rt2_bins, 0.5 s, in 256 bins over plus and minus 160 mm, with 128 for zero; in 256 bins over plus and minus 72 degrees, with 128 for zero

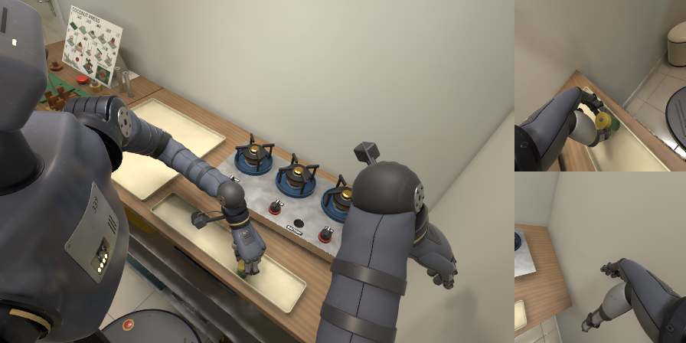R 607 -59 432, 0 0 -100, 100 0 0, 96, tips 15 -12 123, 21 106 124, 4 106 125, -13 107 122, -28 104 102. L 381 137 62, 0 0 -100, -52 85 0, 28, tips 15 -24 124, 24 -67 125, 7 -67 125, -10 -40 66, -22 -39 60. Base. Camera 323 -285 871, 10 70 -71, 99 -6 9

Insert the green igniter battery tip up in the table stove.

0 128 128 128 128 128 128 0 128 128 128 128 128 128 128 128 128 128 128 128 128 128 128 128 128 128 128 128 128 226 129 119 125 128 133 127 128 133 126 128 128 125 129 128 125 128 128 128
